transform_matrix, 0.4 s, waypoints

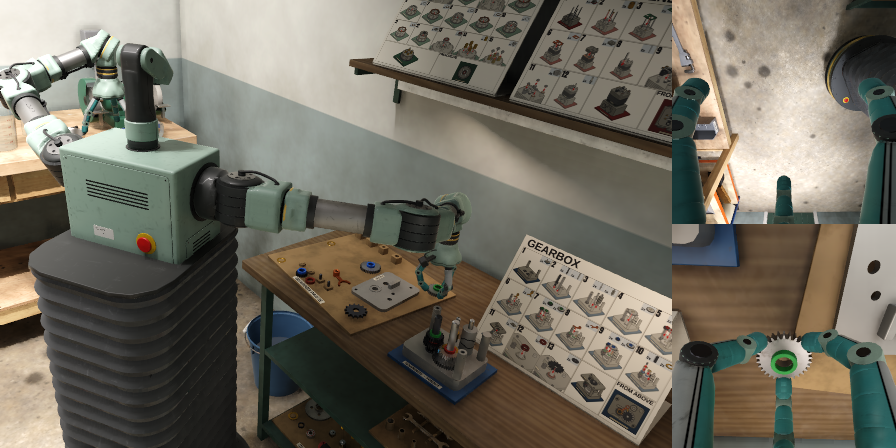R 389 -626 74, 0 0 -100, 83 55 0, 45, tips 0 -27 145, 23 14 145, -34 19 146. L 461 450 320, 0 0 -100, 0 -100 0, 142, tips 0 82 147, 71 -41 147, -71 -41 147. Base. Camera -868 -699 842, 86 25 -44, 32 -94 9
right matrix: -0.551 0.835 -0.002 0.389 0.835 0.551 0.000 -0.626 0.001 -0.002 -1.000 0.074; gripper: 0.045; thumb: 0.000 -0.027 0.145; index: 0.023 0.014 0.145; middle: -0.034 0.019 0.146
left matrix: 1.000 0.000 -0.003 0.461 0.000 -1.000 -0.001 0.450 -0.003 0.001 -1.000 0.320; gripper: 0.142; thumb: 0.000 0.082 0.147; index: 0.071 -0.041 0.147; middle: -0.071 -0.041 0.147
base: 0.000 0.000 0.000

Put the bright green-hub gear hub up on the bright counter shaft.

right matrix: -0.757 0.654 -0.002 0.309 0.654 0.757 0.000 -0.624 0.001 -0.001 -1.000 0.153; gripper: 0.031; thumb: 0.000 -0.016 0.142; index: 0.010 0.008 0.140; middle: -0.016 0.009 0.140
left matrix: 1.000 0.000 -0.001 0.460 0.000 -1.000 0.001 0.449 -0.001 -0.001 -1.000 0.321
